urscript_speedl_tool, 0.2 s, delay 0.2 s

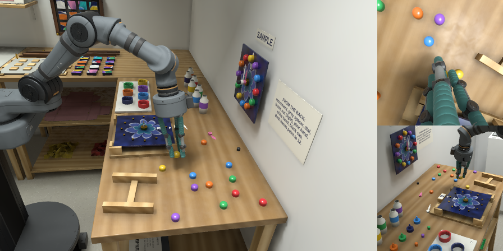R -2 526 684, 20 96 -18, -27 -13 -96, 28. Camera 591, 3 52 85, 100 -6 0

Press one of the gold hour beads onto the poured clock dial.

speedl(in_tool([-0.106, -0.198, -0.068, 0.00, 0.00, 0.00]), a=5)
rq_move(217)
